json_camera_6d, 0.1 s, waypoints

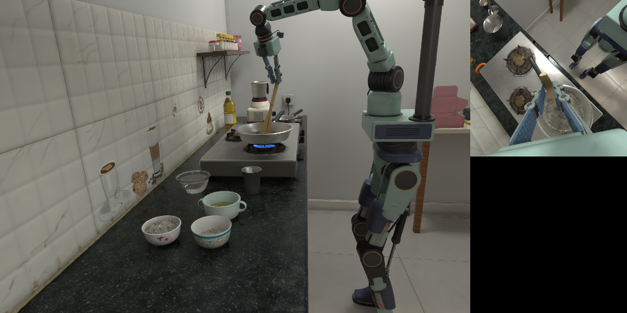R 182 -350 1470, 30 77 57, 76 17 -63, 20. Base. Camera 501, -6 -95 -29
{"arm": {"position": [0.182, -0.350, 1.470], "rotation": [0.579, -0.621, 0.528, 0.758, 0.171, -0.630], "gripper": 0.020}, "base": [0.000, 0.000, 0.000]}

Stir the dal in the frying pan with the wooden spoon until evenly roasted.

{"arm": {"position": [0.163, -0.352, 1.484], "rotation": [0.576, -0.615, 0.539, 0.786, 0.235, -0.572], "gripper": 0.000}, "base": [0.000, 0.000, -0.001]}
